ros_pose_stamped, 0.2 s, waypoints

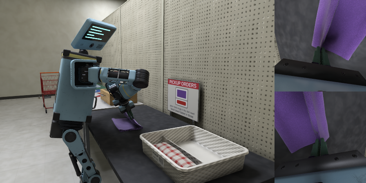R 355 -135 889, 40 -2 -92, 92 -6 40, 5. L 373 98 891, 40 -3 -92, -91 7 -40, 4. Base. Camera -161 -1481 1319, 38 91 -16, 92 -39 -1
right_pose: {position: {x: 0.3547, y: -0.1352, z: 0.8887}, orientation: {x: 0.714, y: 0.671, z: 0.141, w: 0.145}}
right_gripper: {position: 0.0050}
left_pose: {position: {x: 0.3728, y: 0.0979, z: 0.8912}, orientation: {x: -0.666, y: 0.717, z: -0.152, w: 0.139}}
left_gripper: {position: 0.0041}
base: {forward: 0.0000, left: 0.0000, turn_left: 0.000}

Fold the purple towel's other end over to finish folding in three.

right_pose: {position: {x: 0.3235, y: -0.1339, z: 0.8733}, orientation: {x: 0.708, y: 0.665, z: 0.168, w: 0.170}}
right_gripper: {position: 0.0063}
left_pose: {position: {x: 0.3419, y: 0.1002, z: 0.8748}, orientation: {x: -0.659, y: 0.711, z: -0.180, w: 0.167}}
left_gripper: {position: 0.0000}
